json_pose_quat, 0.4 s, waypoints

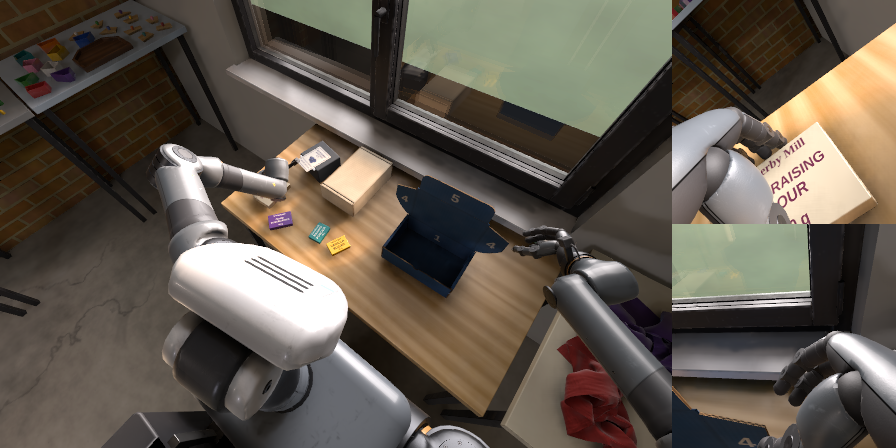R 630 -191 955, 0 67 -74, 98 -16 -14, 40, tips 17 18 123, 26 75 124, 6 75 124, -15 75 121. L 443 617 748, 0 0 -100, 6 -100 0, 96, tips 17 13 122, 29 -105 124, 6 -107 125, -18 -107 121. Base. Camera 86 -89 1672, 36 38 -85, 63 -77 -7
{"right": {"position": [0.630, -0.191, 0.955], "rotation": [0.279, -0.727, -0.586, -0.227], "gripper": 0.040, "thumb": [0.017, 0.018, 0.123], "index": [0.026, 0.075, 0.124], "middle": [0.006, 0.075, 0.124], "ring": [-0.015, 0.075, 0.121]}, "left": {"position": [0.443, 0.617, 0.748], "rotation": [0.002, 1.000, 0.030, -0.001], "gripper": 0.096, "thumb": [0.017, 0.013, 0.122], "index": [0.029, -0.105, 0.124], "middle": [0.006, -0.107, 0.125], "ring": [-0.018, -0.107, 0.121]}, "base": [0.000, 0.000, 0.000]}

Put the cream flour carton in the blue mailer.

{"right": {"position": [0.631, -0.190, 0.955]}, "left": {"gripper": 0.083, "thumb": [0.017, 0.001, 0.124], "index": [0.028, -0.100, 0.125], "middle": [0.006, -0.102, 0.125], "ring": [-0.018, -0.102, 0.121]}}
